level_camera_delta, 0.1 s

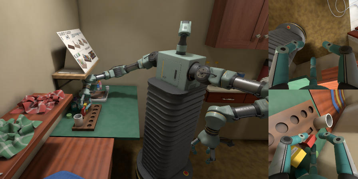R -368 617 960, 1 64 -77, -85 -40 -34, 35, tips 0 -25 147, 22 13 147, -22 13 147. L 374 607 538, 0 100 0, 8 0 -100, 60, tips 0 38 146, 33 -19 146, -33 -19 146. Base. Camera 1511, 2 43 90, 100 -4 0

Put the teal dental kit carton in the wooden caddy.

R501493500498500500501t500500500i500500499m501500500 L500500500500500500499t500500500i500500500m500500500 B500500500
